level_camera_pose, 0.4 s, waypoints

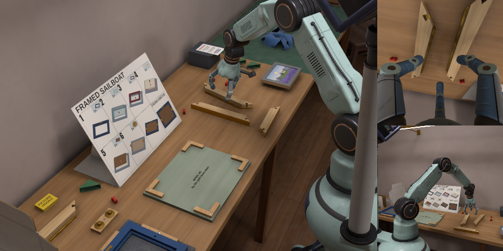R 140 930 1519, -11 98 17, -77 2 -64, 75, tips 0 -46 147, 40 23 147, -40 23 147. Base. Camera 1021, 0 59 81, 100 0 0
R535733630489598517423502436075t500500500i500500500m500500500 B500500500

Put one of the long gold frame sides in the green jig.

R537739646500600501433500426075
